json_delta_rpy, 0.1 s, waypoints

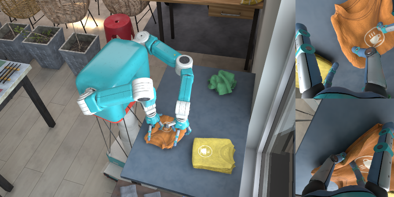R 272 -62 14, 11 0 -99, 99 9 11, 15, tips 0 -3 124, 96 0 109, 0 25 122, -97 0 108. L 440 -72 85, -9 -1 -100, -99 -11 9, 50, tips 0 32 123, 97 0 108, 0 -32 123, -96 0 109. Base. Camera 841 -870 1369, -40 54 -74, 87 48 -12

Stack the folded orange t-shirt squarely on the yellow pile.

{"right": {"position": {"x": 1.1, "y": -1.0, "z": -2.1}, "rotation": {"roll": -0.4, "pitch": 0.1, "yaw": 0.4}, "grip": 0.00, "thumb": {"thumb_x": 0.0, "thumb_y": 30.9, "thumb_z": -30.1}, "index": {"index_x": -6.1, "index_y": 0.0, "index_z": 5.1}, "middle": {"middle_x": 0.0, "middle_y": -41.9, "middle_z": -30.2}, "ring": {"ring_x": 5.6, "ring_y": 0.0, "ring_z": 4.5}}, "left": {"position": {"x": 0.6, "y": -0.1, "z": 0.2}, "thumb": {"thumb_x": 0.0, "thumb_y": 0.1, "thumb_z": 0.0}, "index": {"index_x": -0.1, "index_y": 0.0, "index_z": 0.1}, "middle": {"middle_x": 0.0, "middle_y": -0.1, "middle_z": -0.1}, "ring": {"ring_x": 0.1, "ring_y": 0.0, "ring_z": 0.0}}}
